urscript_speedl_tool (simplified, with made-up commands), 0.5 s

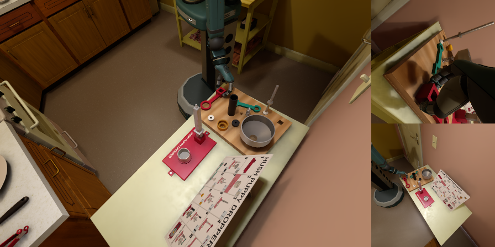R 104 738 635, -30 91 -28, 68 0 -74, 30, tips 16 23 124, 24 68 125, 7 68 125. Base. Camera 788, -10 85 52, 99 11 0

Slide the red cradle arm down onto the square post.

speedl(in_tool([-0.008, 0.001, -0.018, 0.00, 0.00, 0.00]), a=5)
rq_move(215)
set_thumb([0.000, 0.000, 0.000])
set_index([0.000, -0.002, 0.000])
set_middle([-0.001, -0.003, 0.000])
set_base([0.000, 0.000, 0.000])
